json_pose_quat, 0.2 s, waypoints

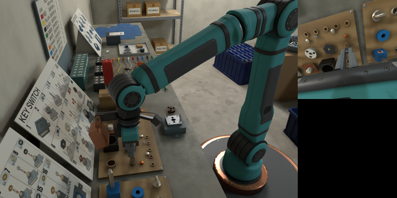R 636 22 59, 0 0 -100, 27 96 0, 8. Camera 791 529 596, -34 -77 -54, -91 41 -1
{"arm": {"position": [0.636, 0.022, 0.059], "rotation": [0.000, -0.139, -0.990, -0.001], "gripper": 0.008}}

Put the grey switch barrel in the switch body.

{"arm": {"position": [0.625, 0.017, 0.111], "rotation": [0.000, -0.138, -0.990, -0.001], "gripper": 0.000}}
